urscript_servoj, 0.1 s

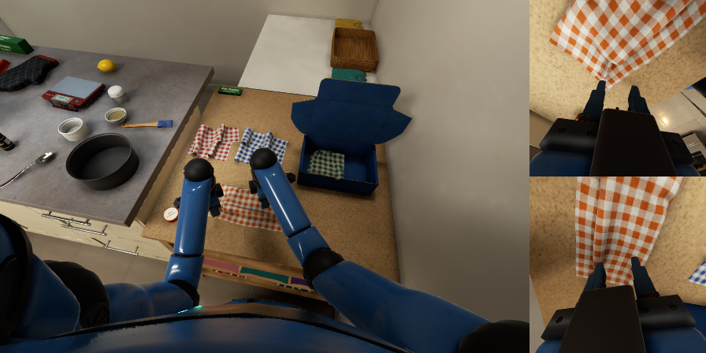R joints -33 25 80 0 -104 -77, 499 61 66, 0 0 -100, 94 34 0, 44. L joints 2 3 110 0 -112 -61, 445 232 66, 1 1 -100, -85 -52 -1, 40. Torso joints 697. Base. Head 7 56. Camera 101 8 810, 55 7 -83, 12 -99 0
servoj([-0.5817, 0.4319, 1.3903, 0.0026, -1.8224, -1.3399]) # right
rq_move(135) # right
servoj([0.0401, 0.0535, 1.9144, -0.0070, -1.9606, -1.0658]) # left
rq_move(147) # left
set_torso([0.697])
set_base([0.000, 0.000, 0.0000])
set_head([0.1195, 0.9791])

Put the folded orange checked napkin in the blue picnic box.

servoj([-0.5753, 0.4505, 1.3601, 0.0027, -1.8109, -1.4423]) # right
servoj([0.0252, 0.0477, 1.9239, 0.0026, -1.9726, -0.9163]) # left
rq_move(141) # left
